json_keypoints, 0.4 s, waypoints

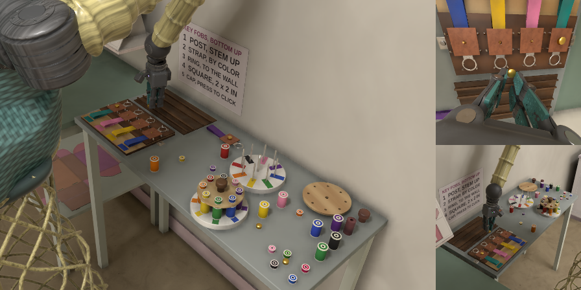R 675 100 85, 7 13 -99, 46 88 15, 16. Base. Camera -363 -900 905, 68 46 -57, 60 -79 7
{"arm": {"points": [666.2, 84.0, 203.3, 666.8, 84.0, 81.9, 683.1, 115.1, 87.2]}, "base": [0.0, 0.0, 0.000]}

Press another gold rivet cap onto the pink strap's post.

{"arm": {"points": [638.9, 147.7, 184.1, 639.0, 150.3, 63.1, 644.9, 180.1, 67.7]}}
